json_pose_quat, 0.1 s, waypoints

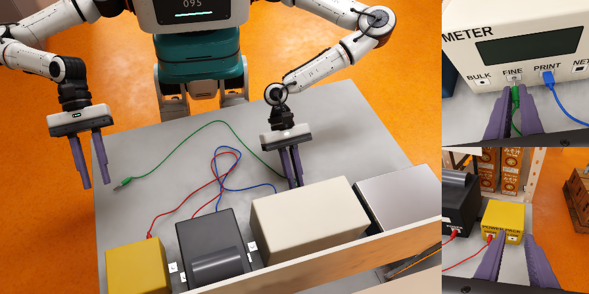R 571 -256 1009, 81 14 -57, 17 -99 0, 32. L 564 232 851, 78 14 -61, 17 -98 0, 12. Base. Camera 945 11 1650, -56 3 -83, 10 99 -3
{"right": {"position": [0.571, -0.256, 1.009], "rotation": [0.039, -0.883, -0.077, -0.461], "gripper": 0.032}, "left": {"position": [0.564, 0.232, 0.851], "rotation": [0.040, -0.893, -0.078, -0.442], "gripper": 0.012}, "base": [0.000, 0.000, 0.000]}

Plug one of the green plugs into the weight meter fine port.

{"right": {"position": [0.571, -0.256, 1.008], "rotation": [0.041, -0.883, -0.076, -0.462]}, "left": {"position": [0.580, 0.235, 0.851], "rotation": [0.037, -0.891, -0.078, -0.446], "gripper": 0.000}}
